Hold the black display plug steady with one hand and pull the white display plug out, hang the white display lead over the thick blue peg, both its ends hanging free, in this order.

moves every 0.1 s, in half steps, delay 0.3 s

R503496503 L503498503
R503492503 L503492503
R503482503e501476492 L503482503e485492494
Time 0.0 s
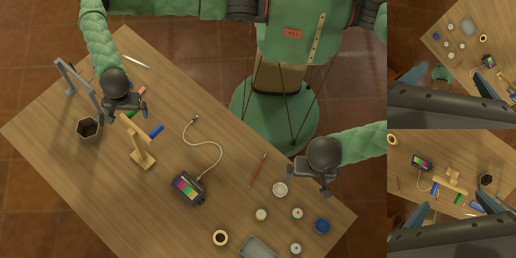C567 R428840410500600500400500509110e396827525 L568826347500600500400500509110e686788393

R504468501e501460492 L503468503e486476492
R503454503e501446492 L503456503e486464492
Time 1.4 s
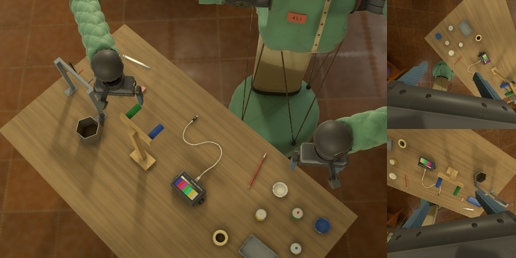C567 R428812410500600500400500509110e396801525 L568798347500600500400500509110e686762394

L503486503
hold
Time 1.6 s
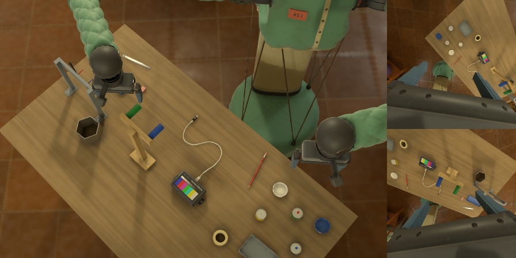C567 R428808410500600500400500509110e396797525 L568795347500600500400500509110e686758393

R501496503
hold
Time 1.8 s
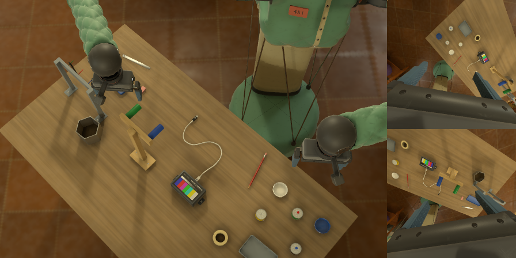C567 R428807410500600500400500509110e396795525 L568793348500600500400500509110e686755393

hold
R516516513500504500496 L489522513497504501496
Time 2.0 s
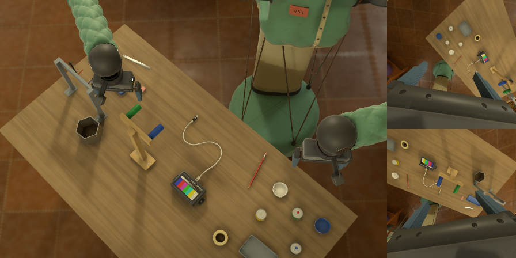C567 R428808410500600500400500509110e395795525 L568793347500600500400500509110e686756393

R528540522500508500491 L470548522497508503491
R533560526500512500500 L455568527497512503500
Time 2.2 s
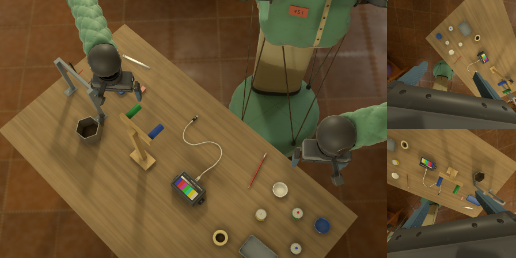C567 R428807410500600500400500509110e396795525 L568793347500600500400500509110e686756393

R534566529500514500494 L448574527495512502494e456534476
R538572530500514500500 L445582530495514502500e453534477
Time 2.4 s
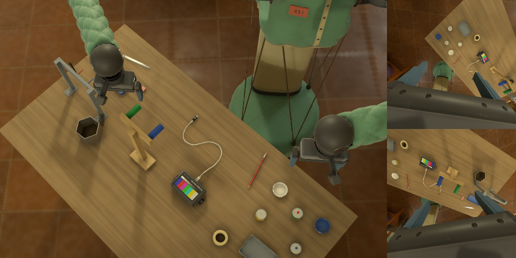C567 R431812412500600500401500512101e395798527 L565799349499600499401499512101e685758392

R539572531500514500495 L446582532495514502495
R541570531500516500500 L448580533495514502500
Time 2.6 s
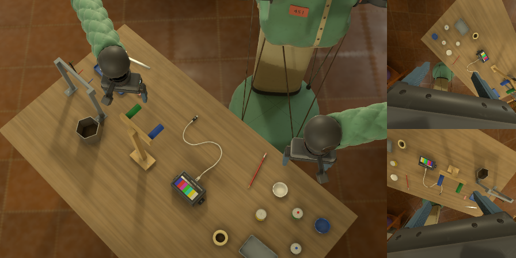C567 R434819415500600500402500518095e395804529 L559807352499600497401499517095e681761390

R541572531500516500494e503524520 L448582533494514504494e465530484
R541572531500514500500 L446582532494514504500e446544479
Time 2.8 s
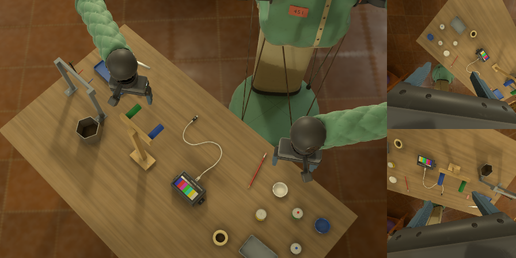C567 R438828418500600500403500523090e395809531 L552817355498600495403499522090e678764388

R542576534500514500495 L445580530495514502495e439554476
R541574531498514499500 L444582532497514503500e440554478
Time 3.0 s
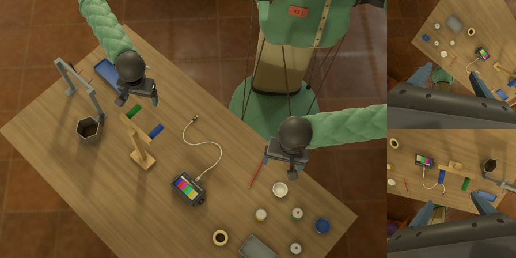C567 R442836421500600500404500529084e395813534 L546826359496600493404498528084e674767386

R538572530498516499494 L444582532495514502495e438548482
R539572533500516500500 L444582532494514504500e438550484
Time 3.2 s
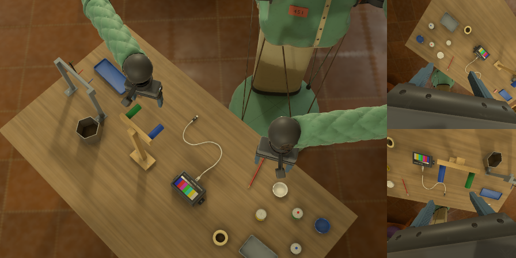C567 R446845425499600500406499534079e396817537 L540835362496600492406498533079e668773384

R541572531500514500495 L444582532494514504494e437552486
R541572531501514498500 L447582531494512504500e438552488
